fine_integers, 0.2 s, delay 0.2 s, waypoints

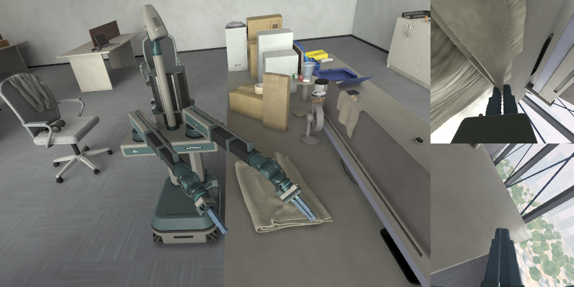R 830 356 102, 78 55 -30, 58 -45 67, 0. L 736 690 42, 59 60 -55, -11 73 67, 3. Camera 1442 432 848, -84 -10 -53, -5 99 -10
83039,35611,10183,18765,15846,17976,0,73564,68999,4192,1680,23219,9561,273

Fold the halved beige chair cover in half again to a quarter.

83007,35597,10245,18728,15841,17968,26,73582,69169,4592,1745,22857,9127,38
